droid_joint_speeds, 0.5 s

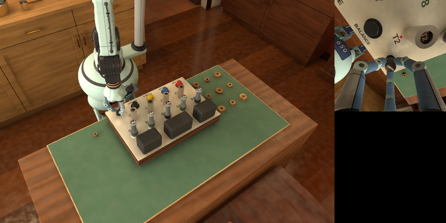R joints 22 0 135 5 37 31, 278 -116 104, 0 -1 -100, 56 -83 1, 22, tips 0 -18 147, 16 10 147, -17 10 147. Torso joints 269. Base. Camera 1017 -381 999, -52 38 -77, 56 83 3

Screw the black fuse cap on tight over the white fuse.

[0.00, 0.00, 0.00, 0.00, 0.00, 0.38, 0.96, 0.000, 0.008, -0.004, -0.013, -0.007, -0.007, 0.015, -0.006, -0.007, 0.000, 0.000, 0.000, 0.000]
